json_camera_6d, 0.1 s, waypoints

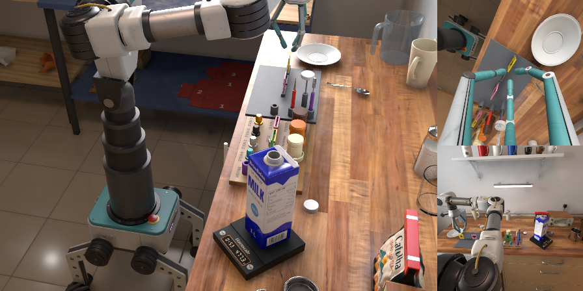R 219 -304 1555, -1 78 63, 98 13 -15, 22, tips 0 -17 199, 15 9 199, -15 9 199. Base. Camera 1770, 0 -77 -63
{"arm": {"position": [0.219, -0.304, 1.555], "rotation": [0.198, -0.617, 0.762, 0.980, 0.130, -0.149], "gripper": 0.022, "thumb": [0.000, -0.017, 0.199], "index": [0.015, 0.009, 0.199], "middle": [-0.015, 0.009, 0.199]}, "base": [0.000, 0.000, 0.000]}

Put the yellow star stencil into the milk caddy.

{"arm": {"position": [0.223, -0.296, 1.578], "rotation": [0.198, -0.623, 0.757, 0.980, 0.126, -0.153], "gripper": 0.022, "thumb": [0.000, -0.017, 0.199], "index": [0.015, 0.009, 0.199], "middle": [-0.015, 0.009, 0.199]}, "base": [0.000, 0.000, 0.000]}
